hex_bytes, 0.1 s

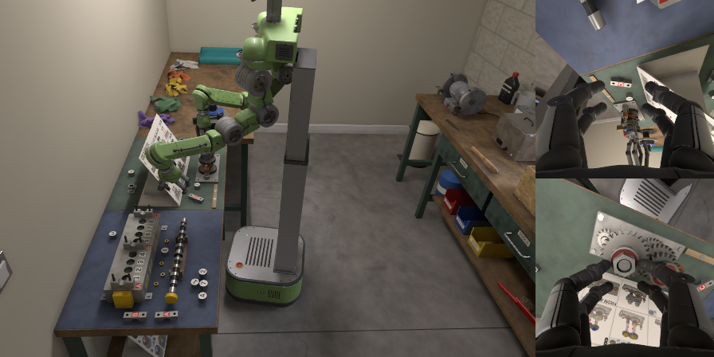R -275 1060 1788, 0 100 1, 42 1 -91, 38, tips 19 -27 147, 18 27 147, -18 27 147, -18 -26 147. L -337 1051 1379, 13 91 40, -95 0 32, 55, tips 19 36 146, 18 -36 146, -18 -35 146, -18 35 147. Base. Camera 2023, 3 58 81, 100 -5 0

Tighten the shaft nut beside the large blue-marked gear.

80082A7FF80580456AB378008008008008008008008008008008008008008008008008008008F5800800800800800800800800800800800800800800800
